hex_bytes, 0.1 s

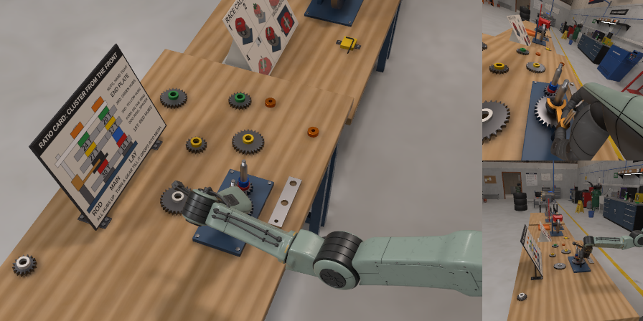R -45 1389 1042, -15 97 19, 77 -1 63, 8, tips 24 36 129, 25 72 131, 8 54 75, -13 52 67. Base. Camera 1464, 0 75 67, 100 0 0

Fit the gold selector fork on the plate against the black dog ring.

8067FC8077E3800864FFF800800800800800800800800800800800800800800800
